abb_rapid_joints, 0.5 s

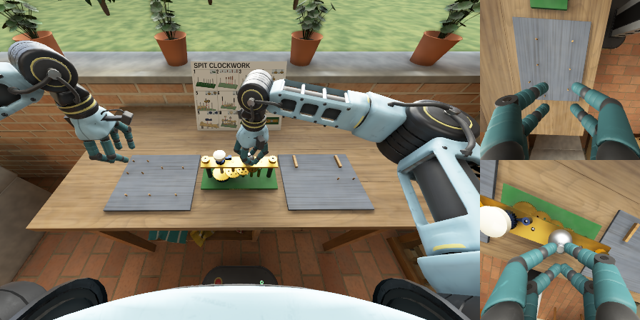R joints 92 23 -88 96 -88 93 -40, 450 -33 152, 0 0 -100, 39 -92 0, 8, tips 19 -11 130, 19 13 130, -19 6 131, -19 -5 131. L joints 115 75 -103 112 -80 98 -140, 422 335 212, 0 0 -100, -100 -5 0, 33, tips 19 24 131, 19 -25 131, -19 -24 131, -19 24 131. Torso joints 678. Base. Head 0 52. Camera 129 2 551, 61 0 -79, 0 -100 0
T_ROB_R: MoveAbsJ [92.0,22.9,-87.5,96.2,-88.0,93.2,-39.6], vmax, fine, tool0;
T_ROB_R: g_MoveTo 8.2;
T_ROB_R: Set_thumb [18.9,-11.5,129.9];
T_ROB_R: Set_index [18.6,13.0,130.3];
T_ROB_R: Set_middle [-18.6,6.2,130.9];
T_ROB_R: Set_ring [-18.6,-4.9,131.1];
T_ROB_L: MoveAbsJ [115.3,74.5,-102.6,111.8,-79.6,98.5,-139.8], vmax, fine, tool0;
T_ROB_L: g_MoveTo 32.8;
T_ROB_L: Set_thumb [18.9,24.4,131.2];
T_ROB_L: Set_index [18.6,-24.5,130.9];
T_ROB_L: Set_middle [-18.6,-24.3,131.0];
T_ROB_L: Set_ring [-18.6,24.3,131.4];
Set_torso [678.1];
Set_base [0.0,0.0,0.0];
Set_head [0.0,52.0];

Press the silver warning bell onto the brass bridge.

T_ROB_R: MoveAbsJ [92.0,22.9,-87.5,96.3,-88.1,93.1,-39.5], vmax, fine, tool0;
T_ROB_R: g_MoveTo 27.4;
T_ROB_R: Set_thumb [18.9,-20.9,131.1];
T_ROB_R: Set_index [18.6,21.1,131.3];
T_ROB_R: Set_middle [-18.6,19.8,131.1];
T_ROB_R: Set_ring [-18.6,-19.5,131.4];
T_ROB_L: MoveAbsJ [115.3,74.4,-102.7,111.7,-79.6,98.4,-139.9], vmax, fine, tool0;
T_ROB_L: g_MoveTo 33.1;
T_ROB_L: Set_index [18.6,-24.4,130.9];
T_ROB_L: Set_middle [-18.6,-24.1,130.9];
T_ROB_L: Set_ring [-18.6,24.4,131.4];
